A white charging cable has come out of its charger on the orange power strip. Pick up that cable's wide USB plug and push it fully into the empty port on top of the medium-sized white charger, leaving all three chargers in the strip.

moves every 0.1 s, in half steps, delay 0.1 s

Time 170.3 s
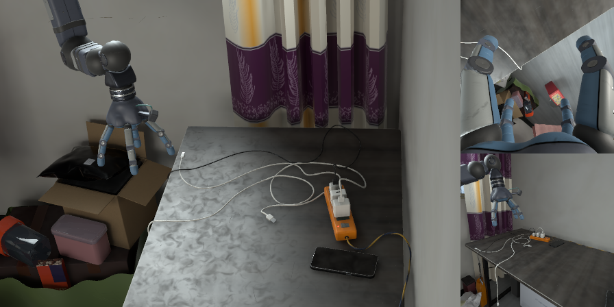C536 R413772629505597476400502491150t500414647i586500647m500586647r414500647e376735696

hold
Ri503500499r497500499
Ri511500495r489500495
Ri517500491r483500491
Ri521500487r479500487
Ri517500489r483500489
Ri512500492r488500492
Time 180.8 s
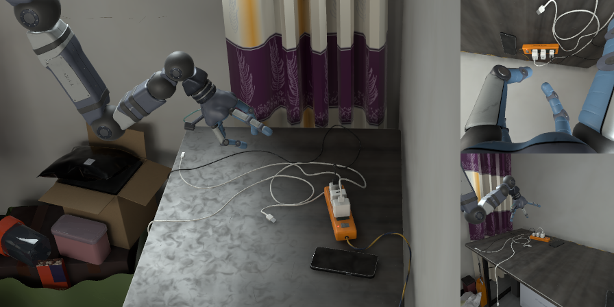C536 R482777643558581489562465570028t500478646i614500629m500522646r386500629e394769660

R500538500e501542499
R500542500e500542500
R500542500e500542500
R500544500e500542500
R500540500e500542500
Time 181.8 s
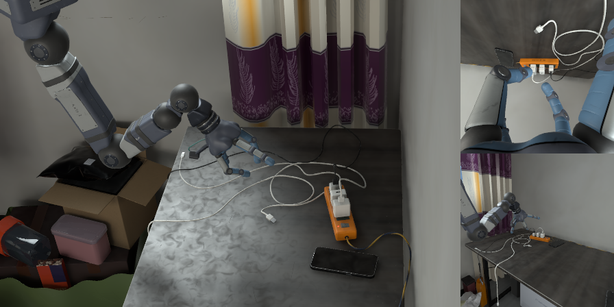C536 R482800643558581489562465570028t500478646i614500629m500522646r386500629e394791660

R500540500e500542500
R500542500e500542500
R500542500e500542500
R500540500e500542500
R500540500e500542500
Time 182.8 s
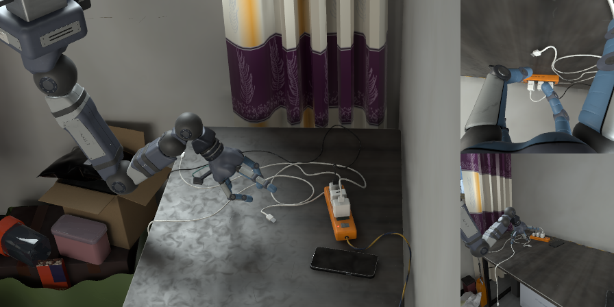C536 R482820643558581489562465570028t500478646i614500629m500522646r386500629e395813660

R500504500
hold
hold
hold
R510516499501498513500
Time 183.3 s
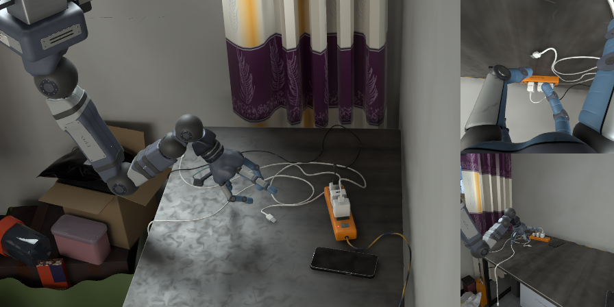C536 R482821643558581489562465570028t500478646i614500629m500522646r386500629e395814660

R520530495502494526500
R527534493502494531500
R526534495504496533500
R521534496502496531500
R521532496499496528500
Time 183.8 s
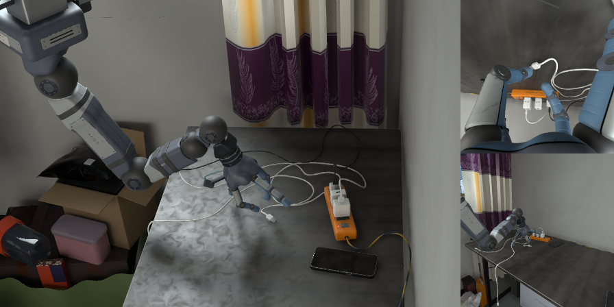C536 R486829642538592493566479572028t500478646i614500629m500522646r386500629e406809658

R516530496500498525500
R511526497498498521500
R507522499497500517500
R506520500498500513500
R504520501500500511500
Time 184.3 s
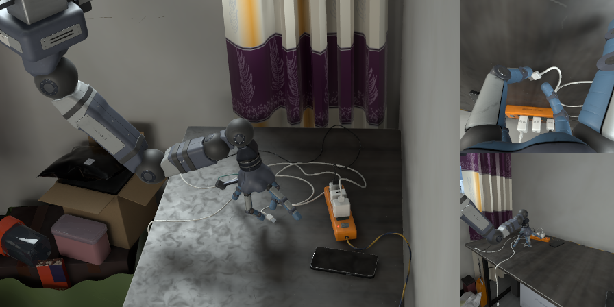C536 R489837642518598491568494573028t500478646i614500629m500522646r386500629e416802656

R503518500500500511500
R503512500501500507500
hold
Rt500500501
hold
Rm500499501
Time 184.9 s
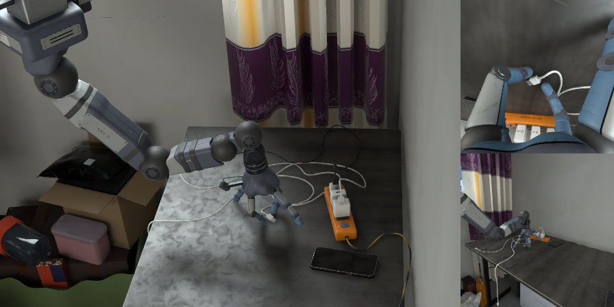C536 R490839642512599491568498573027t500478646i614500629m500522646r386500629e420799655

Rt500504500m500496500
Rt500505500m500495500
Rt500505500m500494500
Rt500505500m500495500
Rt500505500m500495500
Rt500505500m500494500
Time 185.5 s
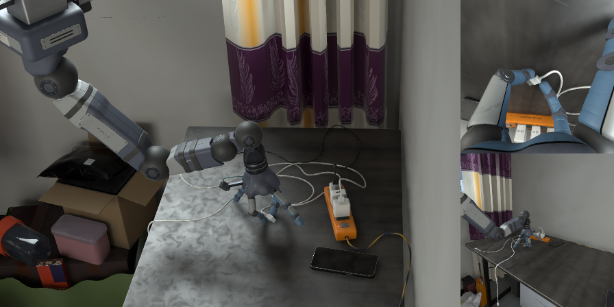C536 R490839642512599491568498573016t500484647i614500629m500516647r386500629e420799655

Rt500501500m500498499
Rt500503498i498500502m500494496r502500502
Rt500505497i495500504m500491495r505500504
Rt500505497i494500505m500492496r506500505
Rt500506497i494500505m500492496r506500505
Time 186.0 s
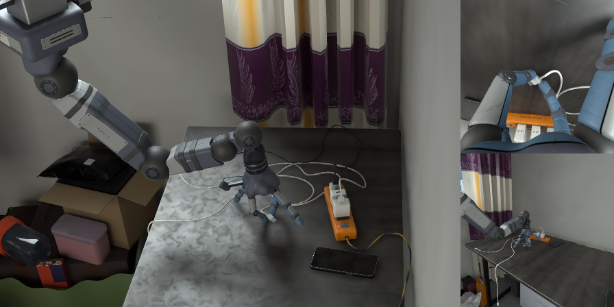C536 R490839642512599491568498573012t500486646i613500630m500514646r387500630e420799655

Ri494500505r506500505
Rt500505498i494500505r507500505
Ri494500505r507500504
R500500500i493500505r507500504
R500494500499498493500r507500504
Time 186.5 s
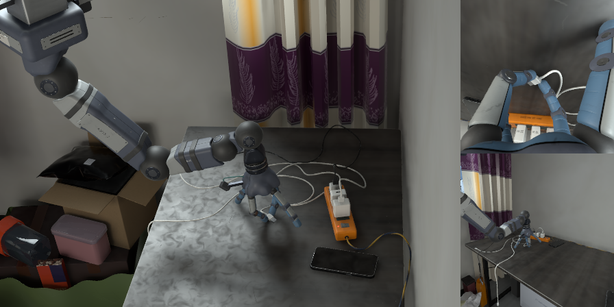C536 R490839642512599492568498573011t500486646i608500634m500514646r397500638e420799655

R503484497497496486500
R510478493497494483500i494500504m499492497r504500503
R519474488499490479500i494500504r503500502
R530470485498486474500m499493497
R537468481495484474500t500503499i499500501m499495498r499500499
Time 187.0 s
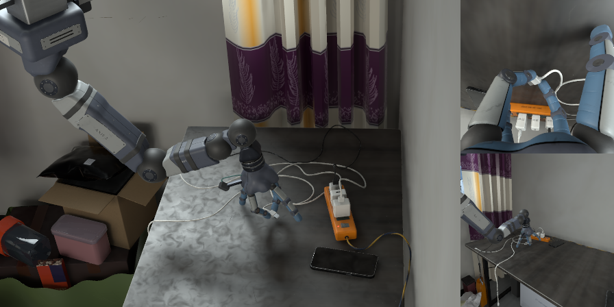C536 R492835641523597492564491576011t500486646i601500640m500514647r404500642e417801655

R544468480492482477500i501500499r496500497
R547468480488480481500i503500498m500495498r494500497
R548476484486478488500t500504498i504500497r495500497
R553484488489478497500i502500498r496500498
R558490491491476506500
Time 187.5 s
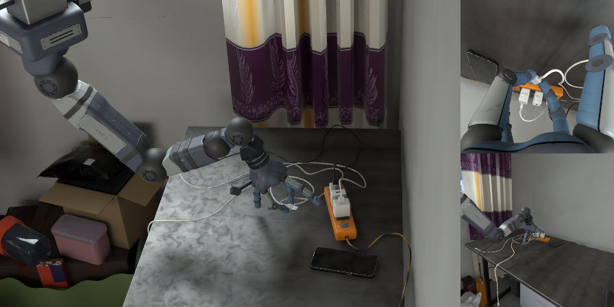C536 R504827636542590491547487587012t500486647i601500639m500514647r400500640e419799654

R560496493494476514500
R557502493495480518500
R552506494497482520500m499494497
R544510494498484518500t500504498i499500501m499493496r502500501
R535510494500488514500t500505498i498500502m499492496r503500502
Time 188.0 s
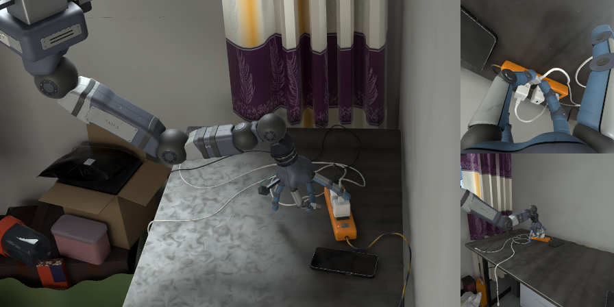C536 R519827634532595493530497595012t500486646i602500638m501514647r398500638e435782651

R518508496500494508500t500506497i496500503m499491496r504500502
Ri495500503r505500503
Rt500505498i497500502m498493497
Rt500503499i499500500m498495498r501500500
Ri502500498r497500498
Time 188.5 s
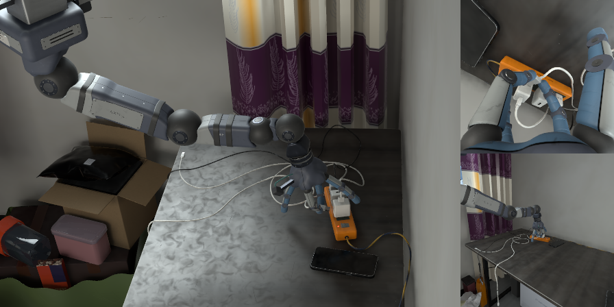C536 R524828633526597495524499597011t500486646i598500642m500514647r403500642e442769650

Ri504500498m499494497r495500497
Rt500504498i504500498m500494497
R501500499
Ri501500499m500495498r498500499
R503498500t500503498i502500498m499496498r497500498
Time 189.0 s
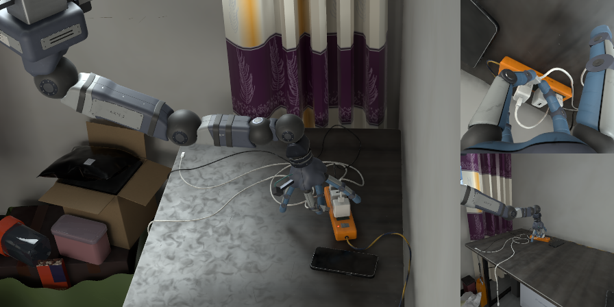C536 R524828633526597495524499597012t500486647i601500639m500514647r399500639e442769650

R503500500t500502499i504500497r497500498
Ri504500497m499497498r496500497
R501500499i504500497r496500497
R501498499i504500497m499497499r496500497
R504498499r497500498
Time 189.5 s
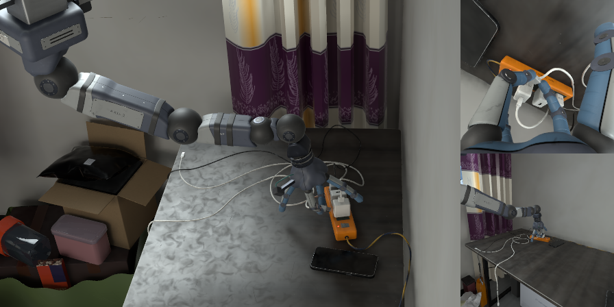C536 R524828633526597495524499597012t500486647i605500636m500514647r394500636e443768650

Rt500502499i503500498r497500498
hold
R500500500i502500499
R501500499r499500499
hold
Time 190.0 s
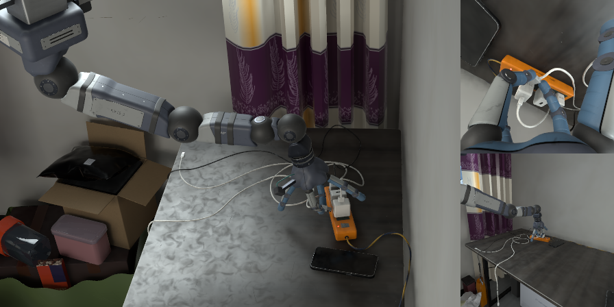C536 R525828633526597495524499597013t500486647i610500633m500515647r391500633e443767650

R503500500500500503500
R503500500
R506496500
R501498499
R501494499
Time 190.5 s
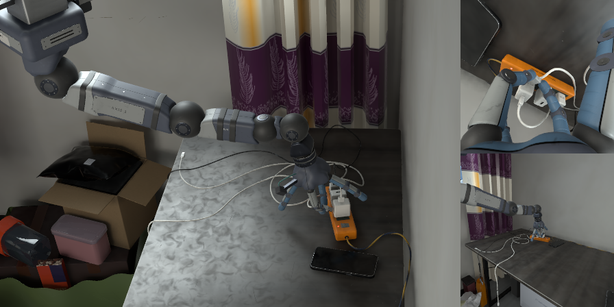C536 R526828633524597495524499597013t500486647i610500633m500515647r390500633e445763650

R503494500500500497500
R503494500
R501494499
R504488499
R504488499
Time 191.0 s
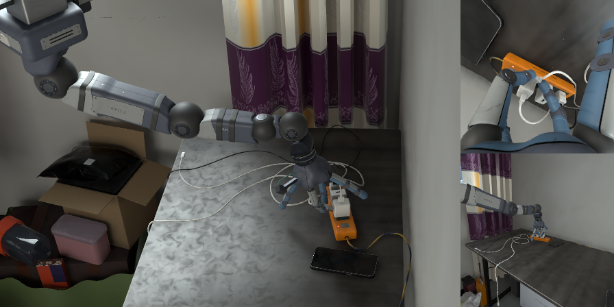C536 R526826633526597495524499597012t500486647i610500633m500514647r390500633e445763649

R504490499
R503494500
Ri501500499m500497499
hold
R500500500
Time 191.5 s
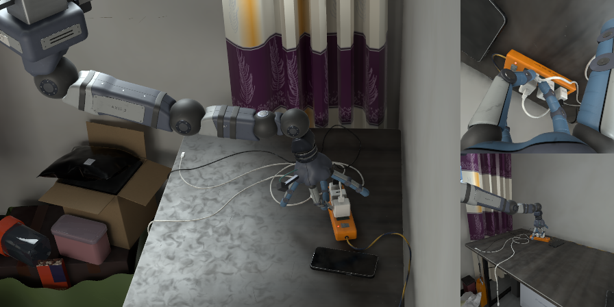C536 R527824633526597495524499597013t500486647i610500633m500515647r390500633e445761649

hold
R500498500m500496498
R503496500499500499500i498500501r501500501
R507492499500500497500t500503499i497500502m500495498r502500502
R507490499500500497500
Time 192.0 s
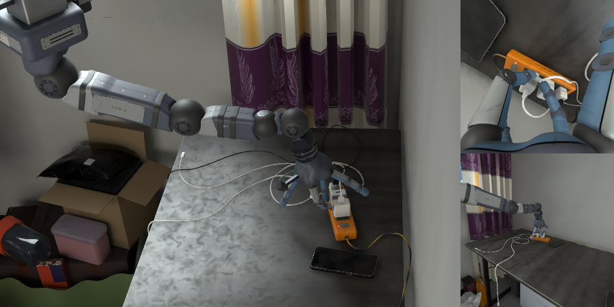C536 R527824632526596494524499597012t500486647i610500633m500514647r390500633e445761649

R507488496500500497500i498500501r502500502
R507490499500500497500i499500501r502500501
R509488497
R509490497499500496500
R507490499
